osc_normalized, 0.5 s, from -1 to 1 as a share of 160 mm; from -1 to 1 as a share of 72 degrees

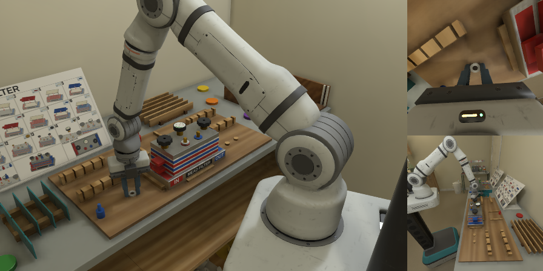R 546 -116 26, 0 0 -100, -75 -66 0, 23. Base. Camera 55 580 703, 31 -81 -50, -93 -36 1

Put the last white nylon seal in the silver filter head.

[-0.291, -0.156, 0.401, -0.001, -0.002, -0.064, 1.00, 0.000, 0.000, 0.000]
